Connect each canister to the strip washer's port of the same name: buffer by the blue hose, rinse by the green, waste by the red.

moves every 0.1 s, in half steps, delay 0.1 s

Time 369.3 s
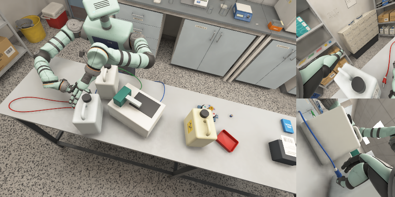C558 R424695366554580474584447512024t513521604i520558605m506557605e342687431 L434651346477597508534500594025t547413562i523379581m504371586e508644401

hold
hold
hold
hold
Le501482508
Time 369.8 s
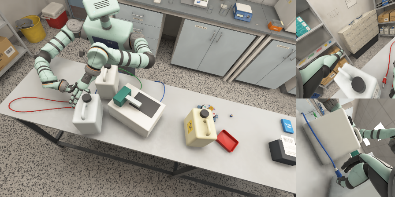C558 R424695366555580474584447513024t513521604i520558606m506557605e342688432 L434651346477597508534500594025t547413562i523379581m504371586e508644401

Le506458519
Le507452525
Le501454524
L500496504e495454526
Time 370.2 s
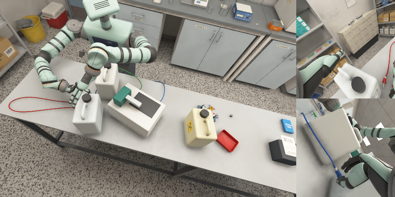C558 R424695366555580474584447513024t513521604i520558606m506557605e342688432 L434651346477597508534500594025t547413562i523379581m504371586e510637405

Le491456525
Le487456527
Le483458526
Le479462526
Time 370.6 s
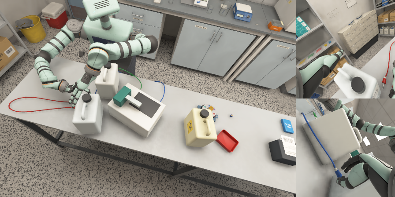C558 R424695366555580474584447513024t513521604i520558606m506557605e342688432 L434651346477597508534500594025t547413562i523379581m504371586e509626411

Le475464525
Le471468523
hold
L502498502
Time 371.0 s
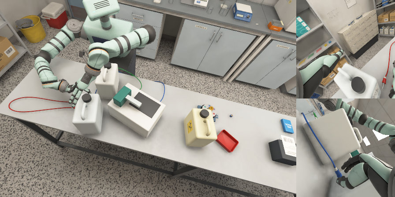C558 R424695367555580474584447513024t513521604i520558606m506557605e342688432 L434651346477597508534500594025t547413562i523379581m504371586e505617418

hold
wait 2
Rt500499500i500501500
Rt499493501i499508501m499495497
Rt499482502i497519501m499482482
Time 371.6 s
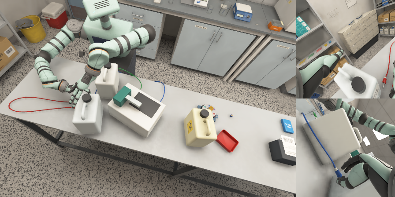C558 R424695366555580474584447513024t513521604i520558606m506557605e342688432 L434651346477597508534500594025t547413562i523379581m504371586e505616418

Rt500474500i495526499m499481469
Rt500475498i495523497m499487467
Rm500495478
Ri497506498m501498490
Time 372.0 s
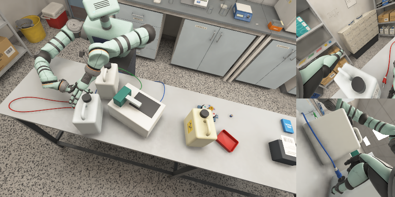C558 R424695366555580474584447513051t513497605i516583606m504538576e342688432 L434651346477597508534500594025t547413562i523379581m504371586e505616418

Rm501499494
Rm501500496
hold
hold
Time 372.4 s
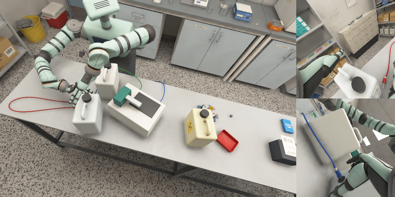C558 R424695366555580474584447513060t512490603i513589604m505536564e342688432 L434651346477597508534500594025t547413562i523379581m504371586e505616418

Rm500500499
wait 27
Rt500508501i499491501 L499502488494506499500
Rt500513501i499486501 L499510470486512498500e499532472
Rt500515501i500485501 L499518456480518498500e505548460
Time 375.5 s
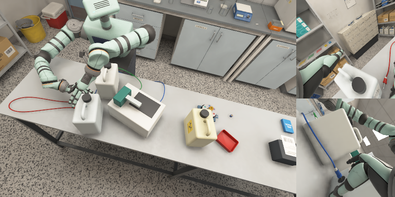C558 R424695367555580474584447513058t513491604i513587604m505536562e342688432 L434651345477597507536502593025t547413562i523379581m504371586e505617417

Rt500512500i500487500 L500520448476522499500e503552458
Rt500512500i500486500 L500520446474522499500
Rt500513500i500487500 L500520446474522499500
Rt500512500i500488500 L498520445474522499500
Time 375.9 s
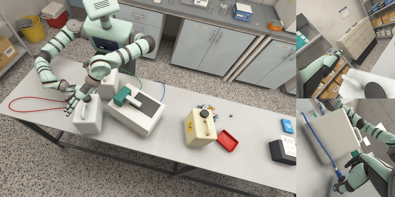C558 R424696366554580474584447513032t513508605i512568605m505536562e342688432 L434656333479598494550516585025t547413562i523379581m504371586e506627410

Rt500509500i500495500 L500522446476522499500
Rt500508500i500495500 L500522446476522497500
Rt500503500 L500522448476520497500
Rt500500499i500499500 L501526458482516500500
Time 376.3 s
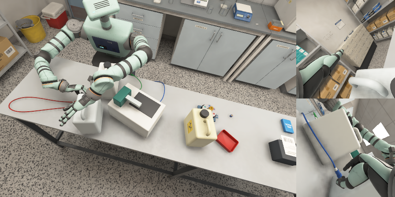C558 R424695366554580474584447513015t513520605i513558605m505536562e342688432 L434661319478595480564530571025t547413562i523379581m504371586e503638403

Rt501505499i501494499m500500499 L502528466488510501500
Rt500502500i500499500m500501500 L501530474
Rt501505499i501495499 L500530484
Rt501511497i502489497m500500498 L501522490498500500500
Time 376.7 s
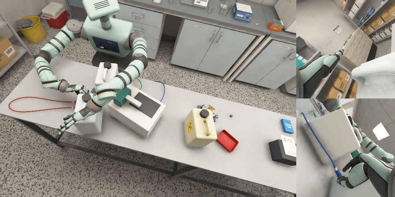C558 R424695366554580474584447513009t513524604i513554605m505536562e342688432 L434668310476593473570536562025t547413562i523379581m504371586e498648398

Rt500499500i500502500m500500501 L500512496
Rt499496501i499505501m500500501 L502504502
hold
hold
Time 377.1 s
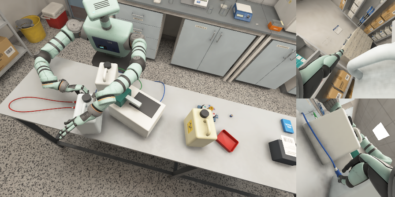C558 R424695366555580474584447513006t513526604i514553604m506537562e342688432 L434672308476593473570536562025t547413562i523379581m504371586e496651397

hold
hold
L501496506
L503494508
hold
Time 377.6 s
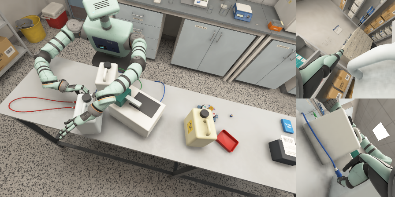C558 R424695366555580474584447513010t513523604i513555605m506537563e342688432 L434672308476593472570536562025t547413562i523379581m504371586e496650397

hold
L499498506
hold
R504498504 L499500506
R509502505 L501504506
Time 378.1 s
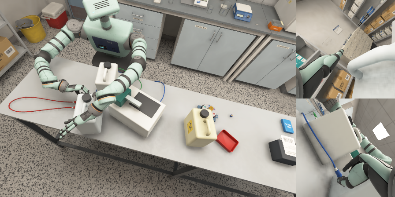C558 R424695366555580474584447513010t513523604i513555605m506537563e342688432 L434672308476593472570536562025t547413562i523379581m504371586e497650397

R517506508 L501510506
R523508509 L501512506
R521508508 L499512506
R519508508498500502500 L499512506
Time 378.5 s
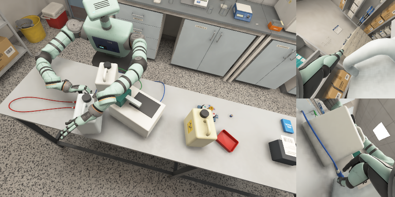C558 R428697368554580474584447513010t513523604i513555605m506537563e343689431 L434674308476593472570536562025t547413562i523379581m504371586e498651397

R515508508 L499512506e494506499
R509506505 L499512506
R506506505 L499510506
R504504502 L499508506
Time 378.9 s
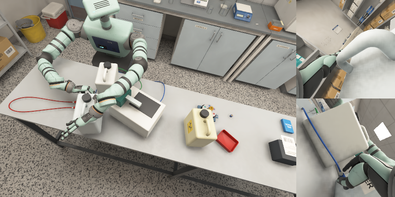C558 R431700368554580473584448514010t513523604i513555605m506537563e344690431 L434678309476593472570536562025t547413562i523379581m504371586e499651397

R502500502 L501504506
hold
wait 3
Rt500501500i500499500
Rt501507499i501494499m500500499
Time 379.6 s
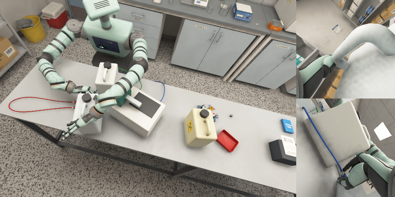C558 R431700368554580474584448514010t513523604i513555605m506537563e344691431 L434679309476593473570536562025t547413562i523379581m504371586e499652397

R502496502t500501500i500499500m500499500 Lt499500501
Rt501509498i501493498m500500499
Rt499498501i499502501m499500500
Rt499500501i499501501 L500496504t501500500
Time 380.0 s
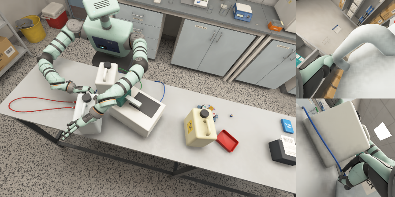C558 R431700368554580474584448514002t513529603i514550604m506537562e345691431 L434679309476593472570536562025t546413563i523379581m504371586e499652397

Rt499501501i499504501
Rt500504500
Rt500506500 Lt501500500
Rt500505500
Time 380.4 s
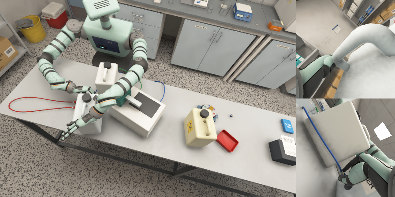C558 R431700368554580474584448514003t513529605i513554605m505537562e345691431 L434679309476593472570536562025t547413563i523379581m504371586e499652397

hold
Rt501511496i502489497m501500499 Lt498499500
Rt503522489i504477491m501500497 Lt497499500
Rt503526486i504475488
Rt501518491i503482492m500500497 Lt499500500
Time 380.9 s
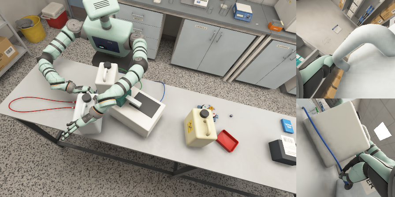C558 R431700368554580474584448514000t514535604i514550605m505537561e345691431 L434679309476593472570536562025t547413563i523379581m504371586e499652397

Rt500511496i501488496m500500497 Lt501500500
Ri501488496
Rt500512495m500500497
Ri502487495
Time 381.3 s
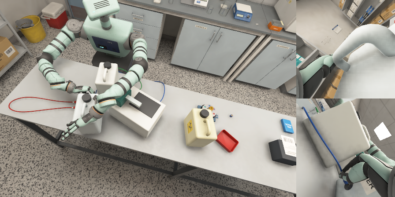C558 R431700368554580474584448514000t514535604i513550605m506537557e345691431 L434679309476593472570536562025t546413563i523379581m504371586e499652397

hold
R500498502500498500500t501514494i503485494m500500498
R500498500494490499500t501515494m500500498 L501500506
R500496498488482499500t501516493i503484494m500500498 L501504508
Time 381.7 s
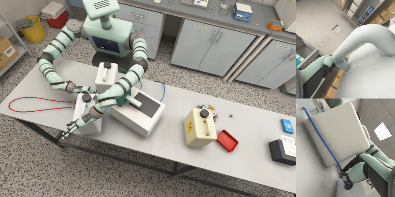C558 R431700368554580474584448516000t514535604i514550605m506537555e345691431 L434679309476593472570536562025t547413563i523379581m504371586e499652397

R501496494486478498500t501518492i503482492m500501498 L501504508
R501498490488480499500t500521490i503479490 L499504508t501500500
R501498490490484499500t499524487i501475487e536508484 L497504508
R501498490492488501500t497527485i498473485e536508486 L497502510
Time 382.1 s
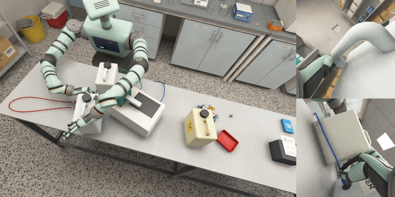C558 R431700367559577476580449533000t520536603i518550605m506538553e350692428 L434680309476593473570536562024t545412563i523379581m504371586e500652397

R500498484492490501500t498529482i504469482e536504486 L497502508t503501500
R500498484494494499500t499531480i506466479e534500488
R500500484496496500500e531498490 L493500509
R500500482t498531479e531496490
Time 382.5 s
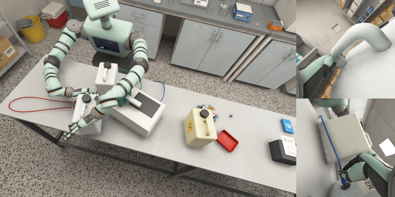C558 R431700365561576477576451542000t521538603i514550605m506538552e355694426 L435681309476594475570535563023t543411563i523379581m504371586e500653397

R502500484498500500500t497528482i506467480e529498489
R502500484t497524484i506468481e525500491 Lt507503499
Rt497525483e521502494
R498500496t497526482i507467479 L495494506t509503499
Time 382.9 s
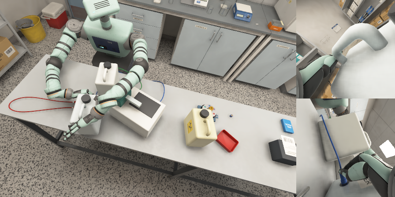C558 R432700363562575477575451543000t522542602i514550605m506538552e359694425 L434681310476594476569534563023t541411562i523379581m504371586e500653397

R499502510502506502500 L494484501t511504500
R497502524504510502500t497527481i507466478 L496478496t511504500
R497502524 L496480500
R500504514t499525482i507468480 L498490504t501501500
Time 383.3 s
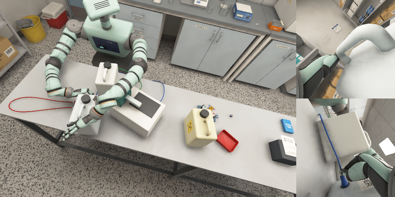C558 R431699365561576476577451539000t520546599i514547604m506538552e357696427 L434679308476593474570535562026t550414562i523379581m504371586e498653397

Rt497519486i506472482
Rt495510493i505478487m500500501
Rt493504498i503484492 Lt500499500
Rt492500501i502489495m500499502
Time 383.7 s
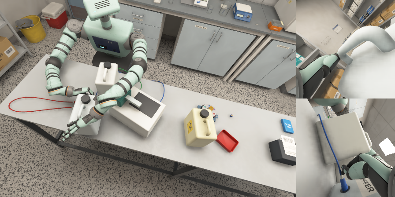C558 R432699366561576476577450539000t523553595i515542602m506538553e356696427 L435678308476593473570536562026t548414562i523379581m504371586e498653397

Rt491496503i501493497m500499502
Rt491492505i500497499m500499503 Lt499500500
Rt491488506i500502501m500500503 Lt498500501
R500496504500500500500t491489505m500500503 L499498506500500500500
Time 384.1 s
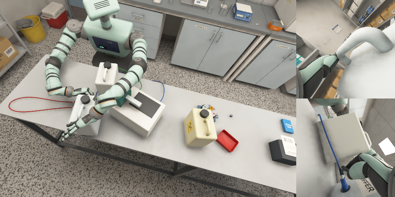C558 R431699365561576475577450539000t522550598i514544603m506537555e356696427 L434679308476593473570536562025t546412562i523379581m504371586e498653397

Rm500500503 Lt500500501
L499496508
Rt491493503i500499500 Lt501500500
Rt491495503i500498499
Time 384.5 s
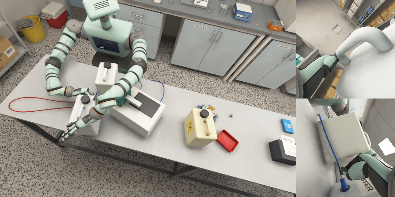C558 R431699365561575475577450539000t522547599i514544603m506537559e356696427 L434679308476593473570536562025t546413563i523379581m504371586e498653397

Rt492496502i501497499 Lt501500499
Rt492497502i501496498 Lt500500499
Rt492495502i501498499 L500496504
R498496504t491487505i500504501m500500501 L500496502
R496494504t490477506i498512502m499500503 L498494502t499500500
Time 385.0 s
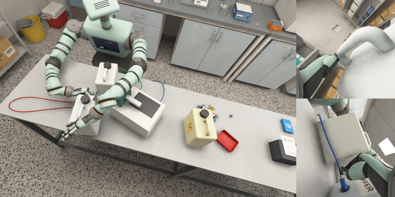C558 R431699365561575475577450539000t523548599i514543603m506537559e356696427 L434679307476593473570536562025t546413562i523379581m504371586e498653397

R495492506t490473505i498515502 L498494500t501500500
R496490502504504500500t491477504i499514502 L498494500498502500500
R496492496510512501500m500500501 L496498504498504500500t501500500
R499496490514520502500 L493500505500506500500
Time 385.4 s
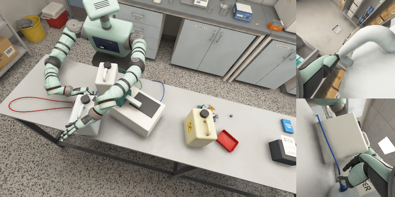C558 R430698365560576476579450536012t513523604i513557605m505537562e356696427 L433678306476593473571536561025t547413562i523379581m504371586e495654396

R499500488518526502500i500501500 L493498505500506500500
R499500488520528502500 L493500507498506500500
R501500488518524500500 L493498507498506500500
R505502493512518499500 L493498507500506498500
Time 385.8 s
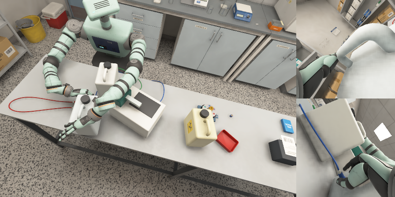C558 R430698362554580476584447513015t513520604i513559605m505537562e353695428 L432678306474593474573537557025t547413562i523379581m504371586e492656396

R504506496506510501500 L495500507500504500500
R504506500 L497500508498502500500
R506504503
R504502504 L501496508
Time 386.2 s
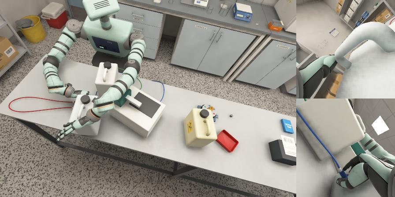C558 R431700360553582476585447506015t513520604i513559605m505537562e353695428 L431679306474593474575536555025t547413562i523379581m504371586e489657396

hold
hold
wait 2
L501498508
L501498510
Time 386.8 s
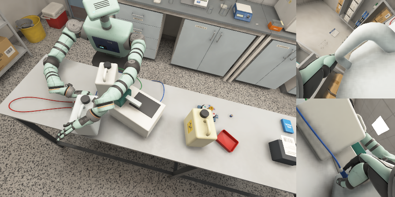C558 R432701361553582476585447506015t513520604i513559605m505537562e353695428 L431679306474593474575536555025t547413562i523379581m504371586e488657396

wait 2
L501498508
hold
Rt500502500i500498500
Rt501507499i501493499
Rt500501500i500499500 L501498506
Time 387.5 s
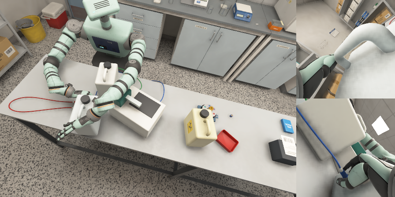C558 R432701361553582476585447506014t513521604i513559605m505537562e353695428 L431679307474593474575536555025t547413562i523379581m504371586e490656396

Rt501508498i501492498
Rt500498500i499501500
Rt500499501i499502501
Rt499500501
Ri500501500
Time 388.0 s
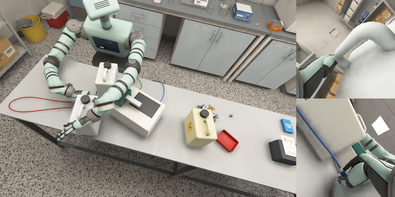C558 R432701361553582476585447506010t513524604i513557606m505537562e353695428 L431679306474593474575536555025t547413562i523379581m504371586e489657396

Rt500504500 L501498508
Rt500504500
Rt500504500
Rt500504500
Rt500504500
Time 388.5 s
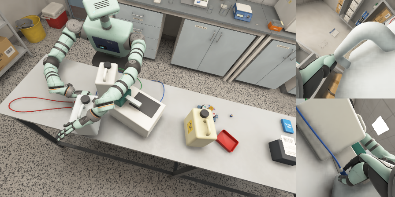C558 R432701361553582476585447506006t513529604i513557605m505537562e353695428 L431679306474593474575536555025t547413562i523379581m504371586e489657396

hold
Rt500501500i500498500
Rt501513495i502485496m500500499
Rt503526487i504473489m500500497
Rt505533480i506468483
Rm500500497 L501500510
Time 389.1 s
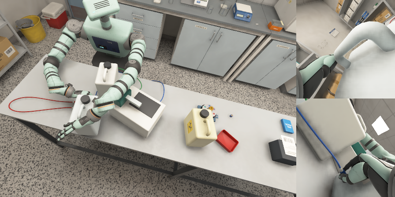C558 R432701361553582476585447506000t513533604i514554605m505537560e353696428 L431679306474593474575536555025t547413562i523379581m504371586e489657396

Rt504532481i506468483m500500497 L501502510
R499496506 L501502510
R499496510m500500497 L501500512
R500496514 L500500514
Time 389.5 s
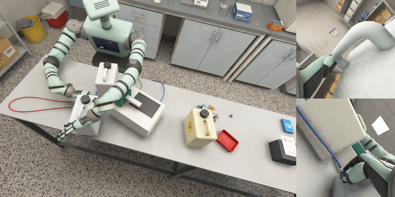C558 R432701361553582476585447506000t513534604i513554605m505537557e353696428 L431680307474593474575536555024t546412562i523379581m504371586e491657396

R500496518 L498498518
R500496520m500500498 L498494520
R499494522 L497494524
R499494524 L497494524t503501500
